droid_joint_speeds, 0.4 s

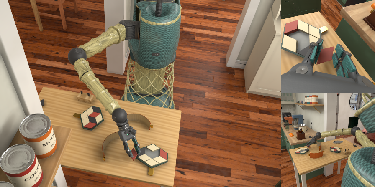R joints 103 38 68 83 92 33 14, 1004 -146 958, 59 39 -70, 55 -83 0, 41. Torso joints 583. Camera 1868 -182 2456, -66 4 -75, 0 100 5

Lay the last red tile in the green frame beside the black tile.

[-0.18, -0.10, 0.29, -0.06, 0.51, 0.13, -0.92, 0.99, 0.000]
